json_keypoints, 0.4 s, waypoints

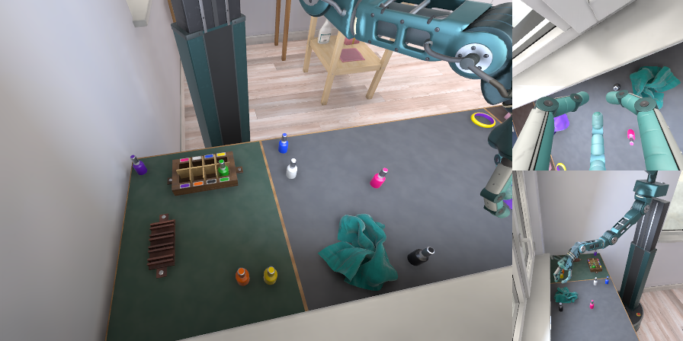R 789 -4 299, 42 0 -91, -89 -17 -42, 32, tips 0 -24 152, 21 12 152, -21 12 152. Base. Camera 689 -418 622, -47 36 -80, 61 79 -1
{"arm": {"points": [738.5, -4.3, 407.3, 812.4, 0.2, 309.4, 766.2, -8.7, 287.8], "thumb": [0.0, -24.1, 152.2], "index": [20.7, 12.0, 152.3], "middle": [-21.1, 12.2, 152.3]}, "base": [0.0, 0.0, 0.000]}

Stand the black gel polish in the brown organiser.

{"arm": {"points": [738.5, -4.1, 312.4, 812.3, 0.4, 214.4, 766.2, -8.4, 192.9], "thumb": [0.0, -23.7, 152.1], "index": [20.8, 11.7, 152.2], "middle": [-20.7, 11.9, 152.2]}}
